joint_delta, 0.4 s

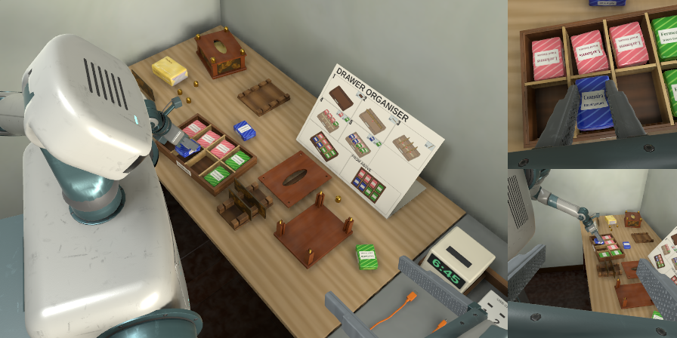R joints 38 45 -7 128 -51 84 -22, 387 -153 581, -22 91 -34, 97 19 -14, 128. L joints -56 43 28 109 35 -39 31, 251 667 69, 46 24 -86, 46 -89 0, 38. Torso joints 936. Base. Camera 134 -376 1205, 20 60 -78, 95 -31 0

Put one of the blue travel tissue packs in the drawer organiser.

R499501501502501499501500 L517559467469561455503499 B500500500
